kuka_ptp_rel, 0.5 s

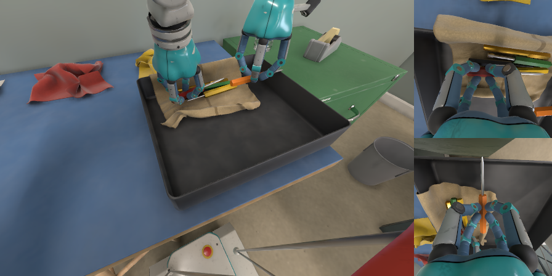R joints 50 61 -58 117 73 -88 -71, 385 -266 74, -1 0 -100, -70 71 1, 13, tips 0 -13 122, 14 0 122, 0 14 122, -14 0 122. L joints 76 -1 -79 66 -120 74 44, 441 -115 35, 22 -9 -97, 73 -64 23, 16, tips 0 15 123, 17 0 123, 0 -14 123, -15 0 122. Torso joints 467. Base. Head -26 52. Camera 145 -33 253, 56 -27 -78, -44 -90 0

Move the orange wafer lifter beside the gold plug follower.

R: GRIP(0.1)
R: SET_ring({ring_x 0.1, ring_y 1.0, ring_z -0.7})
L: PTP_REL {A1 -0.66, A2 -0.34, A3 -0.08, A4 -1.28, A5 -0.17, A6 -0.81, A7 0.30}
L: GRIP(1.1)
